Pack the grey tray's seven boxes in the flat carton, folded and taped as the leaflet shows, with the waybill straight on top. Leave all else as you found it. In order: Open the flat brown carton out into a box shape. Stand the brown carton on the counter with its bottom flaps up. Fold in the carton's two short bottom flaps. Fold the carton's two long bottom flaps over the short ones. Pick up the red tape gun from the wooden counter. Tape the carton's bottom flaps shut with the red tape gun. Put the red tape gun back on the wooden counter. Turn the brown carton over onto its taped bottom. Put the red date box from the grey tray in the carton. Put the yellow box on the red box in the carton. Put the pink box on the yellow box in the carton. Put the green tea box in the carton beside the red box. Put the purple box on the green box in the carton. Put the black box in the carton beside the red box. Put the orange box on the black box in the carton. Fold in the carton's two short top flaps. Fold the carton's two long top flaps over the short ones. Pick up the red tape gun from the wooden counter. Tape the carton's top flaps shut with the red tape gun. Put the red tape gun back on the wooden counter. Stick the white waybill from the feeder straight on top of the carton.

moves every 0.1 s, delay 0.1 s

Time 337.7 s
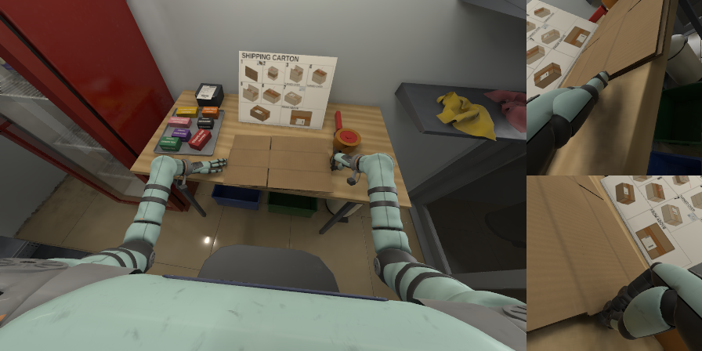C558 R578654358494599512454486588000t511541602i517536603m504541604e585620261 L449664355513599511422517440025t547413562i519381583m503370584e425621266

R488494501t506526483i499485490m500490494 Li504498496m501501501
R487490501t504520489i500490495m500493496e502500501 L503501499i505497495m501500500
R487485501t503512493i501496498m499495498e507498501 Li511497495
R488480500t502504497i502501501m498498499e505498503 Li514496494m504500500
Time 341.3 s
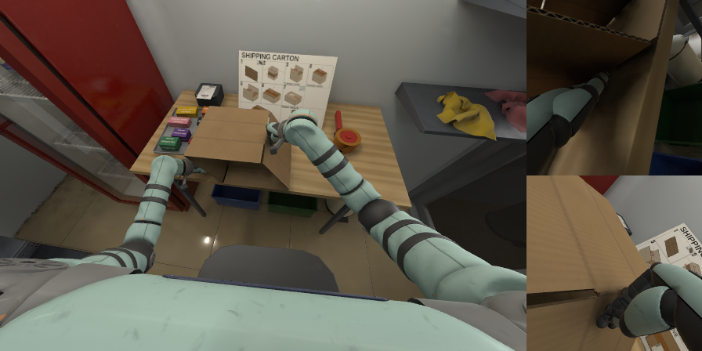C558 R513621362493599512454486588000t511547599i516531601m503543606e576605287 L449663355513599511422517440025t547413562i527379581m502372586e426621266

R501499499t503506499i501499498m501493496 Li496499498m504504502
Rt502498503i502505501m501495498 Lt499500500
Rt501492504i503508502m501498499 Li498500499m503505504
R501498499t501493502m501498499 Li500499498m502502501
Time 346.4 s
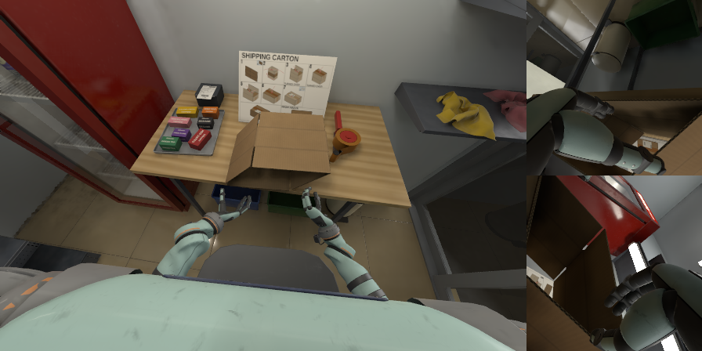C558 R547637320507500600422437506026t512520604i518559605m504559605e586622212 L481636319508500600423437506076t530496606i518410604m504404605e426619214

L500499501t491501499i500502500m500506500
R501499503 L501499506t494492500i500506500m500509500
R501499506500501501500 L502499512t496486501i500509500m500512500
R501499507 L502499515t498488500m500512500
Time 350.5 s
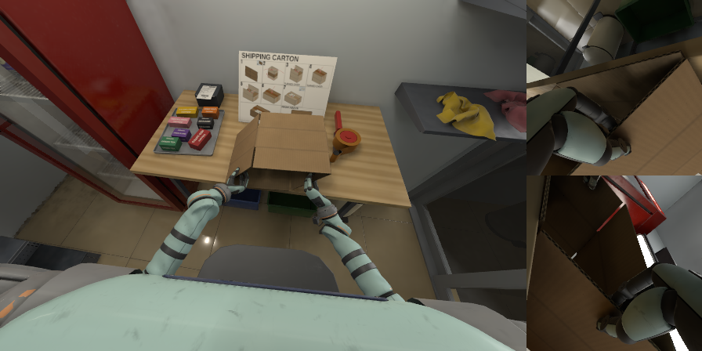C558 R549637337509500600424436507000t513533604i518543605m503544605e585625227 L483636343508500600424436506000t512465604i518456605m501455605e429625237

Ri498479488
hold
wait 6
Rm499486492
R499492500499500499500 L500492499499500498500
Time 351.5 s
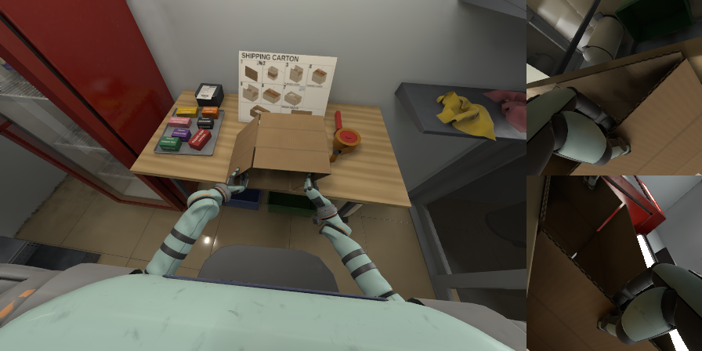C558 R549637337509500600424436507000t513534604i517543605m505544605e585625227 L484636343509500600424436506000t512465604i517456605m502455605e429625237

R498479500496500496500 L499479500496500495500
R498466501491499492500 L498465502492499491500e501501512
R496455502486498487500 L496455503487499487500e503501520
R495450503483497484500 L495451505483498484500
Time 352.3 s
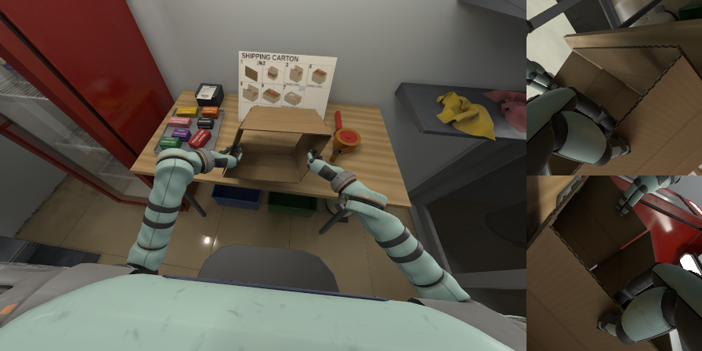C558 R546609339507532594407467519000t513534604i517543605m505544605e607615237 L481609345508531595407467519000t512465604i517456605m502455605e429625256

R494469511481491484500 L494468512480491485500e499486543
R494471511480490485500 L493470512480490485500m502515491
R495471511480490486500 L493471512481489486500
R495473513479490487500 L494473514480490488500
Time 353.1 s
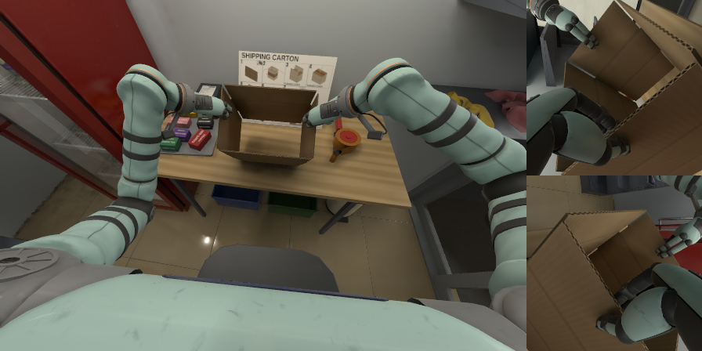C558 R541587351506583556401512493000t514534604i517544605m505542605e618569287 L475587359506583555401512494000t512465604i517456604m505454606e424607292

R494490523475495500500 L496490525476495500500e496460534
R495495524474497502500 L496494526475497501500e502459531
R496499525475499503500 L496499527475499502500
R497504521479505503500 L497504524479504503500
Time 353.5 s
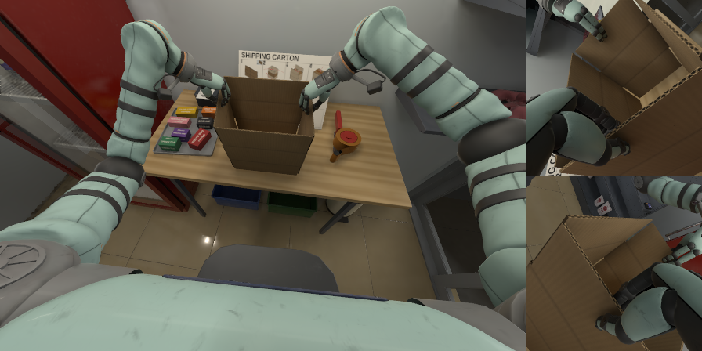C558 R539584361502598520402506482000t514534604i517544605m505542605e604558301 L473584369503598520402506483000t512465604i517456604m505454606e423589306

R497510514485515503500 L498509516486513503500
R499514506492518502500 L499513507493517502500
R501515500498512501500 L501513501497512501500
R502511498500506500500 L502510498500505501500t508466478
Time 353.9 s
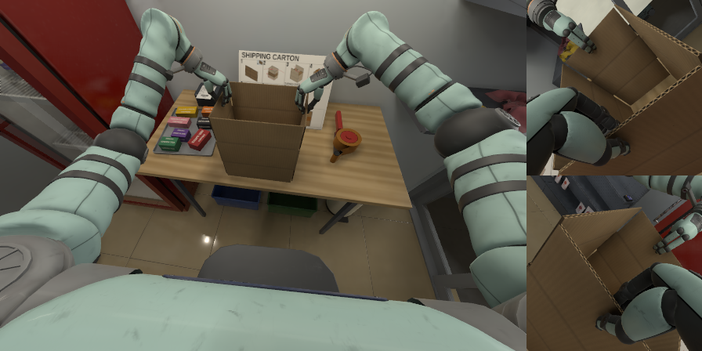C558 R538590366500600499400500500000t514534604i517544605m505542605e595557305 L472590375501600500400501501000t512465604i517456604m505454606e429576314

L501504498
R500500498501501500500
R499499499 L499499499
hold
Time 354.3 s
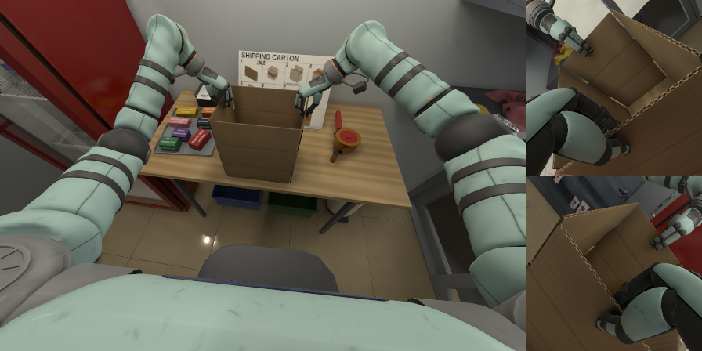C558 R538592366500600500400500504000t514534604i517544605m505542605e596559305 L473592375500600500400500504000t512465604i517456604m505454606e430576315

hold
hold
Rt501525487i499485492m499491494 Lt505474487i499515493m499513494
Rt500508497i500495498m500497498 Lt501492497i500504498m499504498
Rt500499500i500501500m500501500 Lt500501500i500499500m500499500
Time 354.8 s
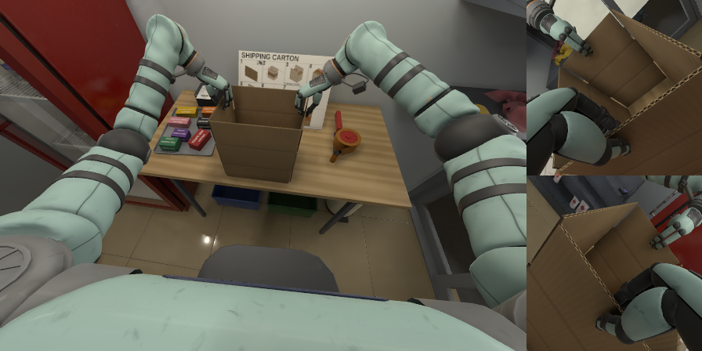C558 R538592366500600500400500504000t515533604i517544605m507542605e596559305 L473592375500600500400500504000t512465604i517456605m505454606e430576315

Rt500499500i500501500m498501500 Lt500501500i500499500
Rt500499500i499502500m499502500 Lt500501500i500498500m501498500
Rt500498500i500502500m500502500 Lt500502500i500498500m501498500
Rt499494500i500506500m500508500 Lt500507500i500493500m500494500
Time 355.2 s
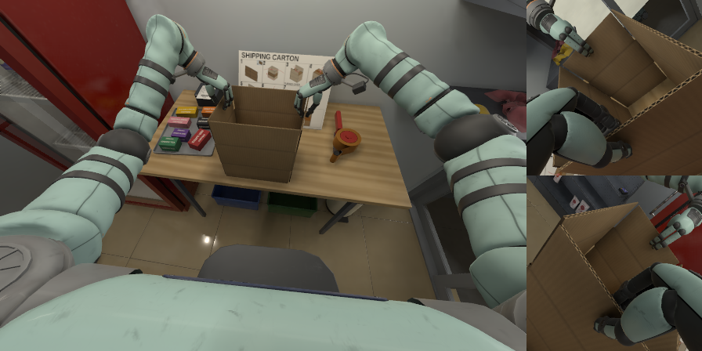C558 R538592366500600500400500504002t515531604i517547605m505544605e596559305 L473592375500600500400500503002t512468605i518454605m505451606e430576315

Rt499488500i500512500m500513500 Lt501514499i500487500m499489499
Rt499488500i500512500m499514500 Lt501513500i500487501m498489500
Rt499492500i500509500 Lm498493500
Rm499506500 Lt500504500m499497500
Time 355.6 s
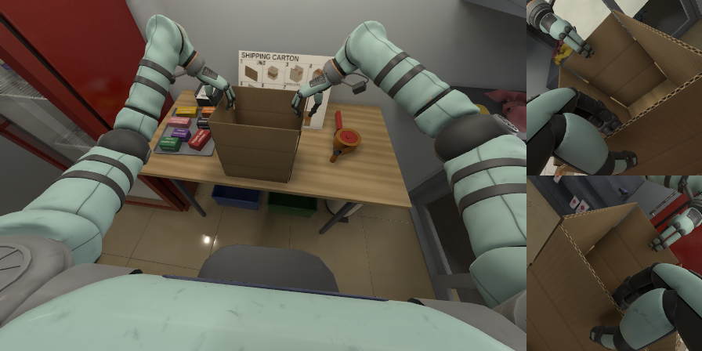C558 R538592366500600500400500504021t514522604i517556605m505555605e596559305 L473592375500600500400500503022t513478604i518444605m505442605e430576315

hold
Rm499501500
hold
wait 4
R499498498 L501499498500502500500
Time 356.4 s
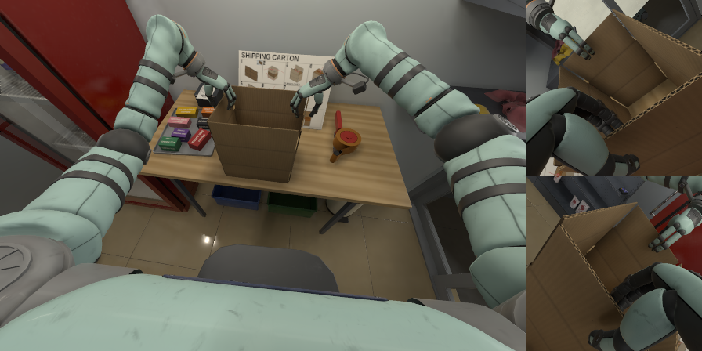C558 R538592366500600500400500504030t513518604i518560605m503561605e596559305 L473592375500600500400500503030t513482604i518440606m504439605e430576315

R494498498500503500500 L505499496500506500500
R489499498500506500500 L511499493500509500500
R486499498500506500500 L518500493500507500500
R483499499500505500500 L523502494500503501500
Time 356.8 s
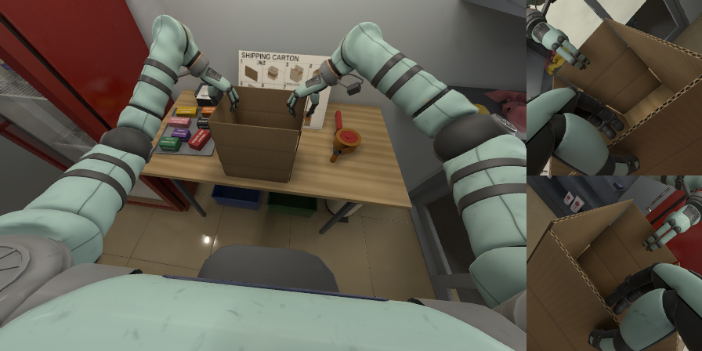C558 R534592366500600500400500509030t513518604i518560605m503561605e596559305 L476593374500600500401500513030t513482604i518440606m504439605e431576316

R478501501500504500500 L525506494500501502500t500499500
R473505502500502499500 L525511495501500502500e520508500
R471510502500500498500t501505500 L523516496501500503500t500494500
R472516503500500497500t502508499 L520521496500500505500t500492500
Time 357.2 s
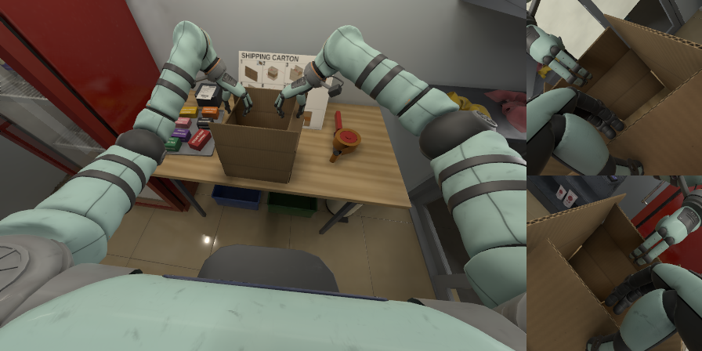C558 R526594367501600500401501514036t511512605i518560605m503561605e590559308 L485595372497600501401497514035t513488605i518440606m504439605e438578316

R476522503500500495500t501510499 L515526497501500506500t499491500
R481526502499500494500t501512499 L510528499501500507500t499491499
R487529501499500492500t501512499 L503527499501500508500t499491499
R494530500499500490500t501512499 L498529499502500509500t500490499
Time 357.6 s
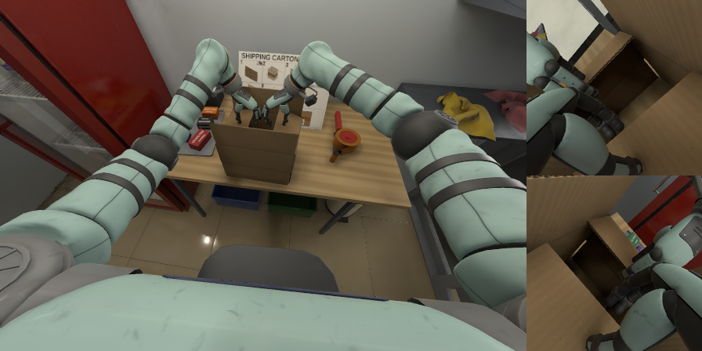C558 R516604368510599498402510514032t513515605i518560605m503559605e579561310 L491607372486599502402485514031t512484605i518440606m504441605e444581316

R501530498499500488500 L495527500502500510500m500497500
R507530497499500487500m500505501 L491524500502500512500t500495499
R514528497498500486500 L485522500502500513500m500497500
R519524496498500485500t500501500m500501501 L482520501502500513500t500501500m500499500
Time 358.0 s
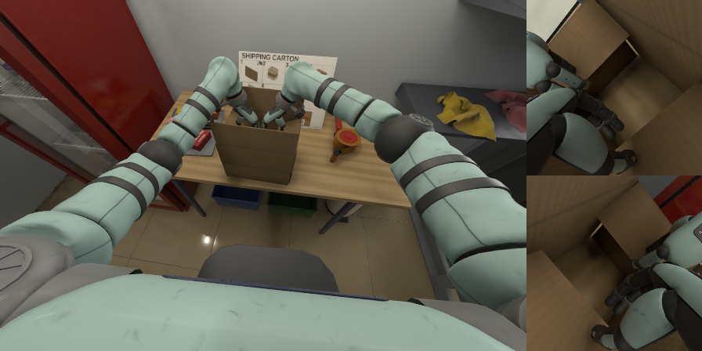C558 R518617368528596496405528514024t514524604i518560605m503561605e572564311 L488618372469595504406469514023t512476604i518440606m504439605e446584314

R523520495498499485500t499498500m500499500 L479517502502500513500t501504501
R519513497499500489500t499495501m500499500 L482513501501500510500t500506501m500501500
R496498502501500504500t498491501 L504500499499500495500t501509502
R474482505503500518500t498490502 L524485497497499481500t501511502
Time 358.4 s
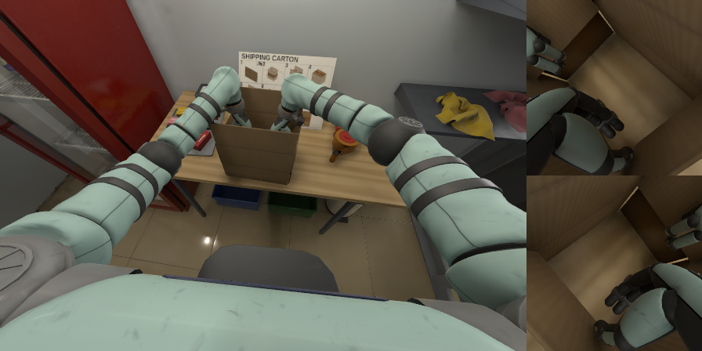C558 R526624367544590494411544513020t514528603i518560605m504561605e569566312 L481624374455589507412455513021t512473603i518440606m504439605e445584315

R471467505503501522500t498490501e512494501 L528468496497498478500t500510501
R480454501503503520500t499492501 L520455495498497480500t499508501
R496445495504506516500t499496500 L505446494499494484500t499506500
R506440491503509513500t500500501 L494441493499492488500t499502500e484488504
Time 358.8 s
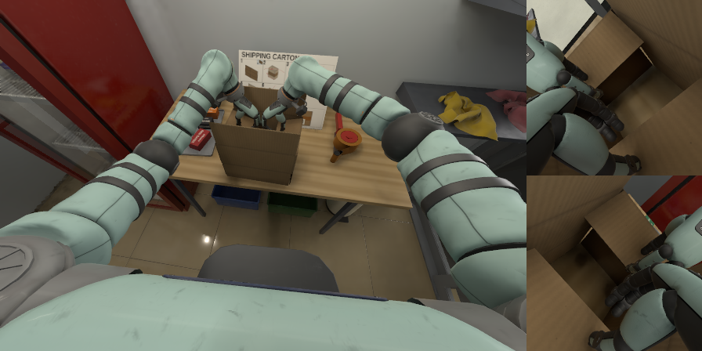C558 R515609367516599497403516518029t512516605i518560605m504556605e575563309 L491609371485599502402485510030t513484605i518440606m504444605e444584313

R512439491502510511500t501502500m500505500 L487440494499491490500t500498500m500495501e483485504
R512446492502508510500m500501500 L487446496499491490500t500496500m500499500
R506467496501505506500 L492468498
R502488499 L497489500
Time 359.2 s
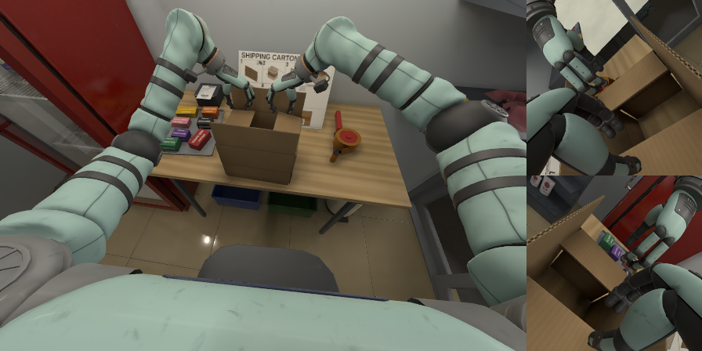C558 R519586366501600501405500530031t513517605i518560605m504561605e590555308 L487586370499600501400499497031t513483605i518440606m504439605e435578316

hold
hold
hold
R500498497 L500498497
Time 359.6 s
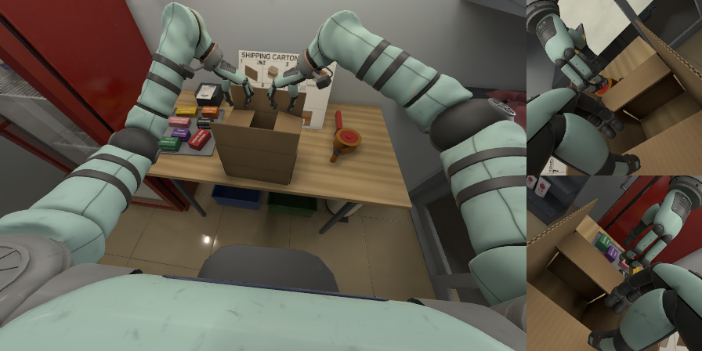C558 R519585365500600500405500531030t513518605i518560605m504561605e591554307 L487585370500600500400500497030t513482605i518440606m504439605e435577316

R500498496 L500498496
R500498496 L500498496
R500498497
hold
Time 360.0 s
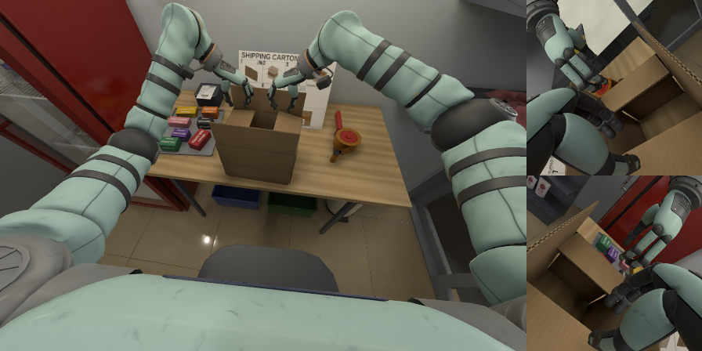C558 R519585365500600500405500531030t513518605i518560605m504561605e592554307 L487585369500600500400500497030t513482605i518440606m504439605e434577316

hold
R496518500499496497500 L507517499501505503500
R492538501498492494500 L514536500501511506500
R492543502498491493500 L515542501500513507500
R493541502499492492500 L513541501501512507500
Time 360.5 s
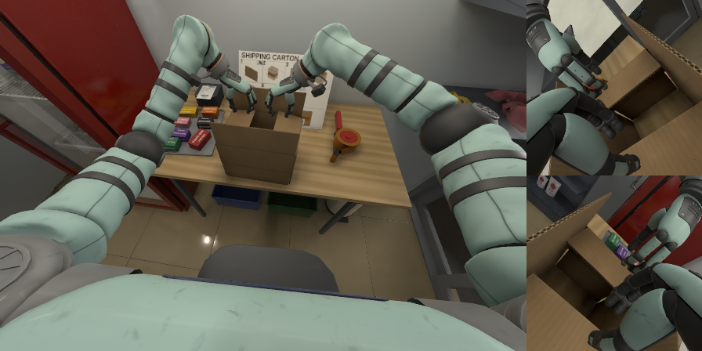C558 R518591365503600499404503527030t513518605i518560605m504561605e587558309 L489591370497600501400497503030t513482605i518440606m504439605e438579316

R496537500499496491500 L508536499502508509500
R499531497499498490500 L503531498502504511500
R505528496498499487500 L497528498503501512500m500495501
R510526496498500485500m500505500 L490527499503500514500m500494501e508507497
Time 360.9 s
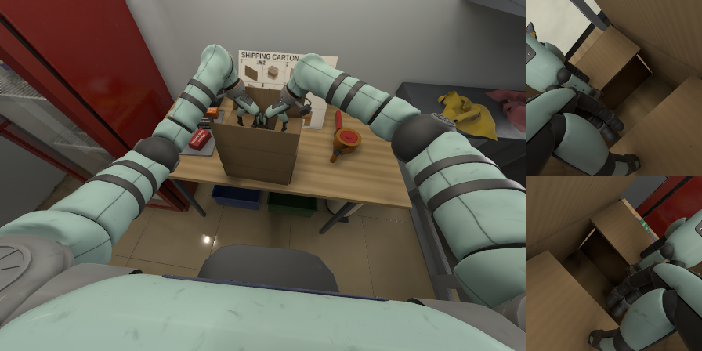C558 R517611366518598497403518517028t513518604i518560605m504557605e579563309 L492611370482598503403482518028t513482605i518440606m504443605e445582314

R516524496498501484500 L484525501503500516500
R519522496497500483500t500499500m500501500 L481522503504500517500m499500500
R518516497497500485500 L481518503503500515500m500501500
R515511498498500488500m500499500 L482515503502500512500t500504500
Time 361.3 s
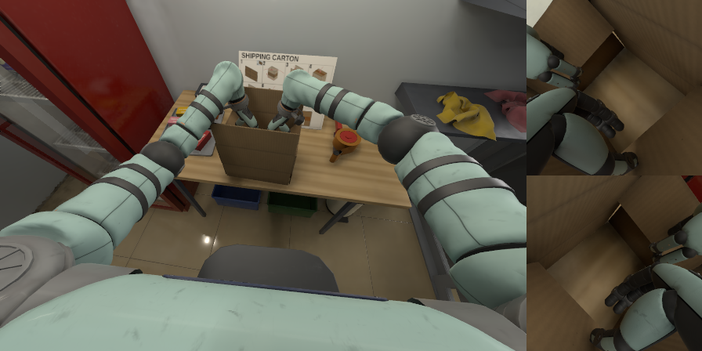C558 R524622365540591493410541516028t513520604i518560605m504562605e572564311 L486621372460591508410459516027t513479604i518440606m504438606e447585315

R513508500499500491500t500496501m500499500 L484512504501499509500t501506501
R511506501499500494500t501495501 L485510504500499507500t501507501
R506503502499500497500 L489507503t501508501
Rt502490502 Lt501512502
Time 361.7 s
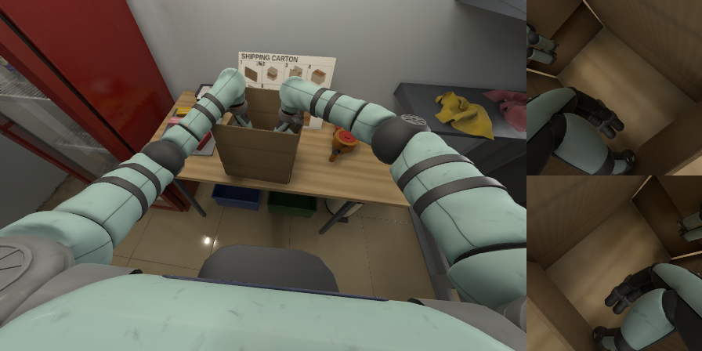C557 R529625365552585491416553515025t512523604i518560605m504561605e570565313 L480624375449585511416448515024t512476603i518440606m504439606e446584316

Rt502488502 Lt501515502
Rt502486502 Lt501517502
R500502503500500502500t502485502 L494506501498500499500t501519502
R490496505501500508500t502483502 L504501499497500493500t501521502
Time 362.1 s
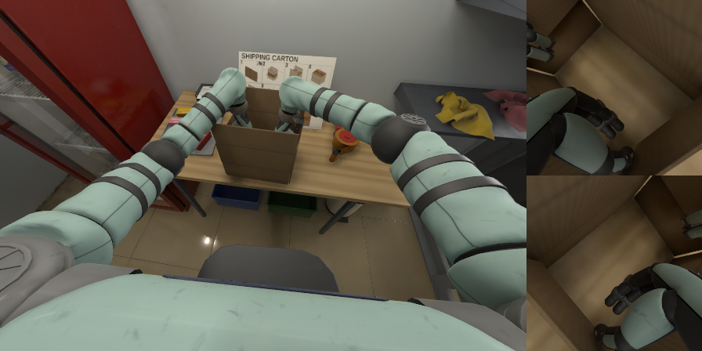C558 R530625365554584491417554515023t512525603i518560605m504561605e570564313 L480624375447584511417446515021t513474603i518440606m504439606e447584316

R480490507503500515500t502483502 L515494498496499486500t501522502
R475483507503500518500t501487501 L520487497496500483500
R478479505503500517500 L519483496496500483500
R484478502503500515500t500498500 L516481495497500486500t499505500
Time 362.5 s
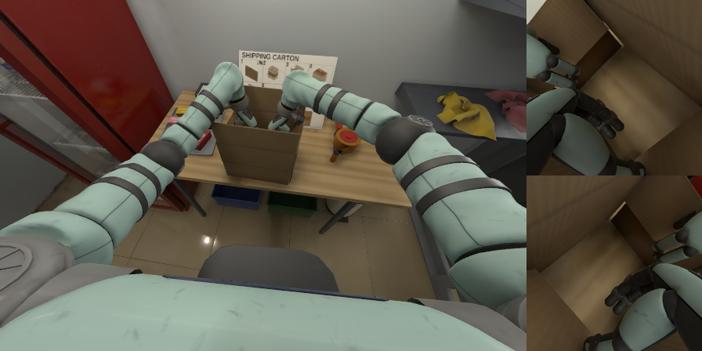C558 R522620366536593493408536516038t514510605i518560605m504561605e573565311 L488620372465594507408465517039t514491605i518440606m504439606e448584314

R490479499502500512500t500503500e509495499 L513480495498500489500t499501500
R494481498502500509500t499507499 L509481496499500492500t498497500
R494482498502500507500t499508499 L506483496499500493500t499494500
R494484499501500507500t499508499m500504501 L505484497499500494500t499491500
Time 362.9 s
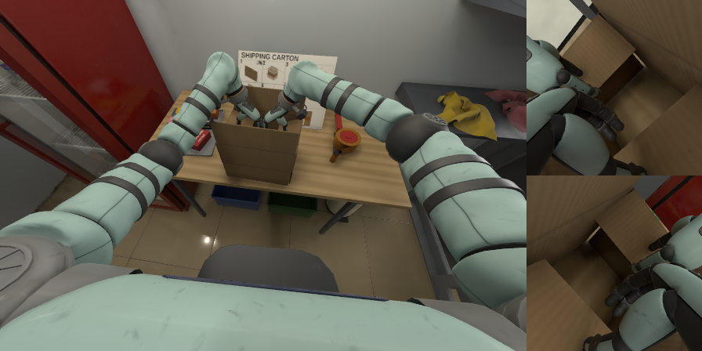C558 R517613366521598497404521517033t513512605i518560605m504556605e577563310 L492613370480598504404479517038t513493605i518440606m504443605e446584314

R494484499501500506500m500507501 L504485498499500495500t500491500m500494500
R495484499501500505500m500509501 L504485498499500495500t500493500m500491501
R497481498501501505500t500501500m499510501 L503482497499499495500m499489501
R501470495501504506500m499512501 L498471496499496494500m499488501
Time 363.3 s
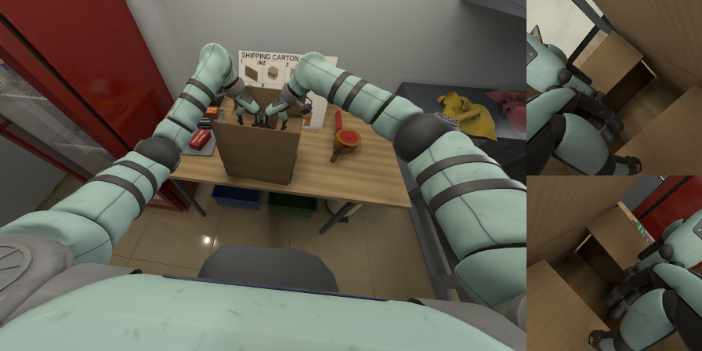C558 R516608366513599498403514518026t513518604i518560605m504554604e581562309 L493608370487599502402487517028t513484605i518440606m504446604e445582314

R506458493501508507500m499513501 L493459496499493494500m499487501
R510450491501510507500 L489451495500490494500m500490500
R512450491502510506500m500501500 L486451496500489494500m500499500e484486504
R508469494501507504500m501495500 L491469497499494495500m501504500
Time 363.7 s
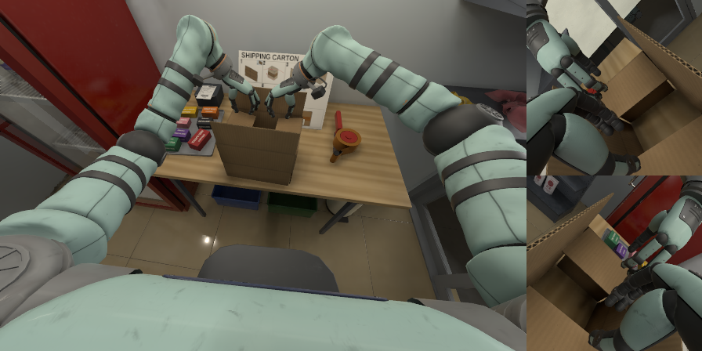C558 R519589364502600500405502531033t513518604i518560605m503567606e590557307 L489589369497600501400497504033t513483605i518440606m503433605e438578316

R503489498 L497489498499498498500m500506500
Rm500496500
Rm500498500
Lm500501500
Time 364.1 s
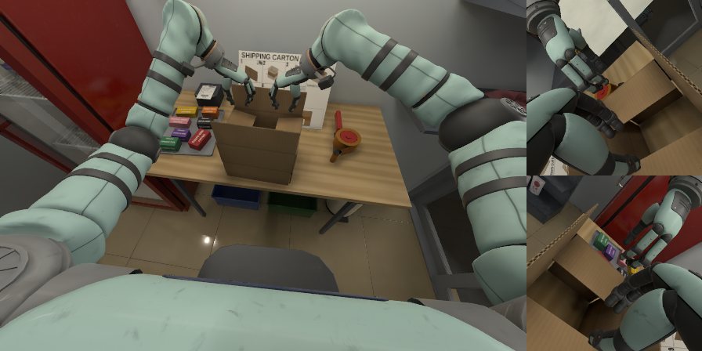C558 R521584363500600500406500535030t513518604i518560605m504562605e594553307 L488584369500600500400500500031t513483605i518440606m503438605e435576317

R500498497
R494495487t500504500i500495500m500495500 L506496508t500494500i500506500m500505500
R483490470 L517491527
R476489459t500504500m500494500 L526489538500496498500t500493500i500506500m500505500
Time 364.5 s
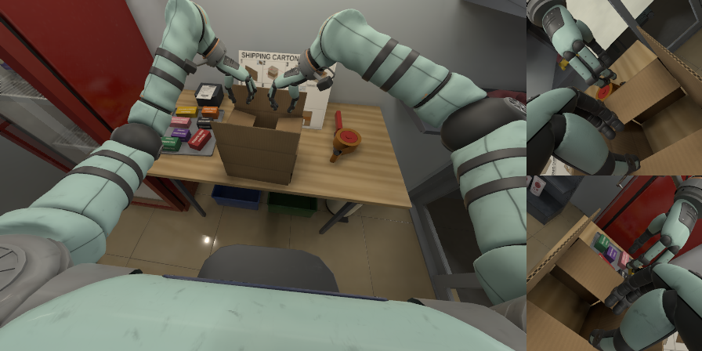C558 R518583359500600500406500535026t513520604i518558605m503559606e595553306 L490583373500600500400500500026t513480605i518442606m503441605e437574317

R475492456t500504500i500495500m500494500 L529491540501488496500t500494500i500507500m500505500
R474497456t500504500i500495500m500494500 L528496539503480494500t500494500i500506500m500505500
R472502456t500504500i500495500m500494500 L527502537504475491500t500494500i500507500m500505500
R478513467499501500500t500504500i500495500m500494500 L520513527504478492500t500494500i500507500m500505500
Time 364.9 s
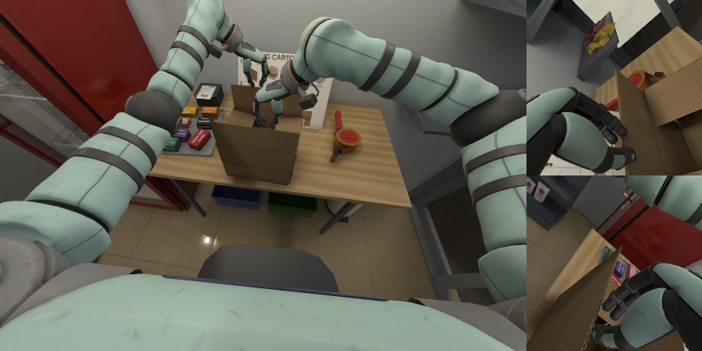C558 R508581343500600501406500535017t513524604i518553605m503553606e595549306 L500581389506600499401506484014t513474605i518449606m503446605e453559321

R489527487t500504500i500495500m500494500 L508527509503488496500t500494500i500507500m500505500
R498527506t500504500i500495500m500494500 L500528493t500494499i500506499m500505500
R503513519t499504500i500495500m500494499 L497514482t500494499m500506500
R505503524t499504500i500495500 L495503475501499499500m500506500
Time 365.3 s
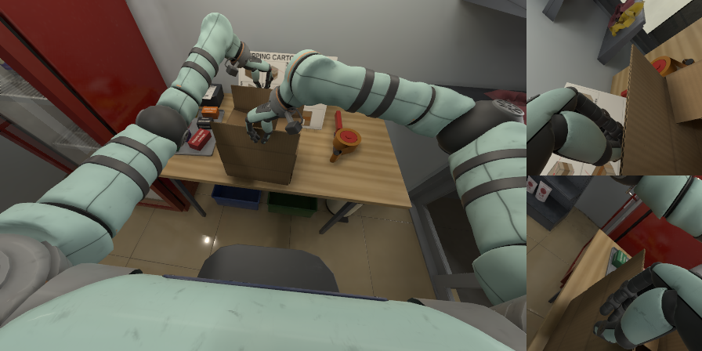C558 R503590337500600500407500536006t513528604i518548605m503546606e594554307 L506590395513599504407513465000t513467605i518456606m503452605e454566320

R506501524t500504500i500495500 L495502473t501496499i500503499m500501499
R505505523501500500500t500505500 L496505473t502493498i499506498m500501499
R505509523t500505500m500502501 L496509474t503496499
R505514522t500502499i500498499 L496514477t503488495i499512495m501504498
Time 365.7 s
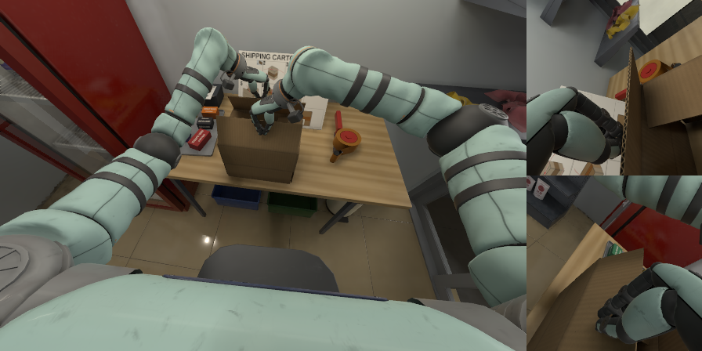C558 R505593348500600499406500535000t513532605i518543606m504539603e592556307 L504593383513599506408515464000t511463604i518456606m503455605e446580316

R505518519t500505498i500496499m500501501 L497519482t503490496i499511496
R504522515 L497522486t503489496i499512496
R503525510 L498525490t503489495i499512495m500504498
R503521506 L499521494t503489495
